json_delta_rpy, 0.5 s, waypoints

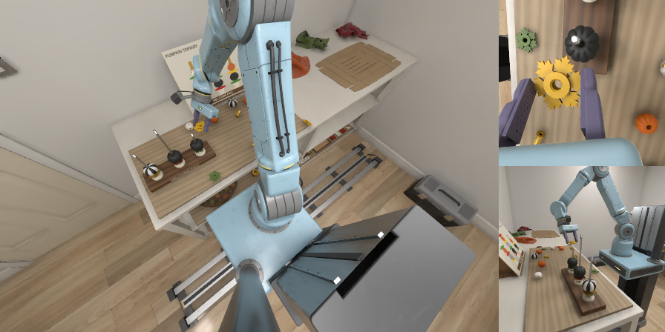R 482 50 203, -13 53 -84, 97 25 1, 47. Camera -8 148 702, 37 -27 -89, -58 -81 0

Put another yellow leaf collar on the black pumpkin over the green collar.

{"arm": {"position": {"x": 11.0, "y": 42.3, "z": -0.7}, "rotation": {"roll": 0.2, "pitch": 0.5, "yaw": 0.4}, "grip": 0.55}}
